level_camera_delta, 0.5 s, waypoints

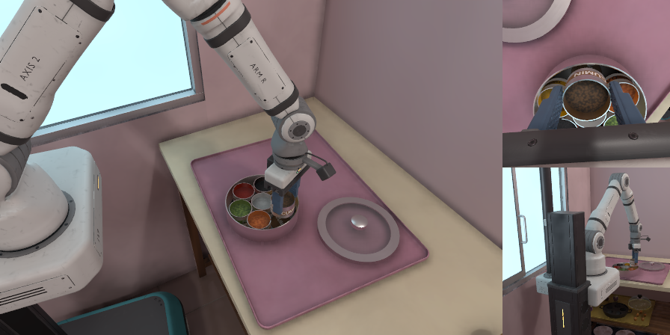R 69 584 516, -1 100 0, -61 -1 -79, 54. Base. Camera 680, -1 68 73, 100 2 0

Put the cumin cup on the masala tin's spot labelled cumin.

R500535500500500500496
